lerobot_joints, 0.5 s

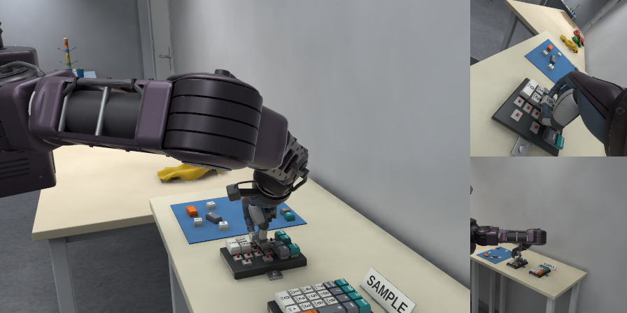R joints 100 68 -124 111 115 -38 -52, 413 -202 36, 0 0 -100, 25 97 0, 7, tips 15 25 90, 15 51 91, 6 38 52, -9 35 47, -18 35 43. Torso joints 667. Base. Camera -20 -859 428, 50 82 -29, 85 -53 -4
{"j1.pos": 100.2, "j2.pos": 68.0, "j3.pos": -123.7, "j4.pos": 111.4, "j5.pos": 115.5, "j6.pos": -37.8, "j7.pos": -51.8, "grip.pos": 9, "thumb_x.pos": 15.0, "thumb_y.pos": 24.9, "thumb_z.pos": 90.3, "index_x.pos": 15.0, "index_y.pos": 51.0, "index_z.pos": 91.2, "middle_x.pos": 5.6, "middle_y.pos": 37.8, "middle_z.pos": 52.5, "ring_x.pos": -8.8, "ring_y.pos": 34.9, "ring_z.pos": 47.2, "little_x.pos": -18.1, "little_y.pos": 34.6, "little_z.pos": 43.0, "t1.pos": 666.7, "forward.pos": 0.0, "left.pos": 0.0, "turn_left.pos": 0.0}

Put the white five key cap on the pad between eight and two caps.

{"j1.pos": 97.2, "j2.pos": 67.1, "j3.pos": -123.4, "j4.pos": 110.0, "j5.pos": 116.1, "j6.pos": -36.4, "j7.pos": -54.7, "grip.pos": 0, "thumb_x.pos": 14.2, "thumb_y.pos": 28.0, "thumb_z.pos": 89.3, "index_x.pos": 16.0, "index_y.pos": 47.0, "index_z.pos": 89.4, "middle_x.pos": 5.6, "middle_y.pos": 37.8, "middle_z.pos": 53.5, "ring_x.pos": -8.9, "ring_y.pos": 35.1, "ring_z.pos": 47.0, "little_x.pos": -17.5, "little_y.pos": 33.8, "little_z.pos": 43.5, "t1.pos": 666.7, "forward.pos": 0.0, "left.pos": 0.0, "turn_left.pos": 0.0}
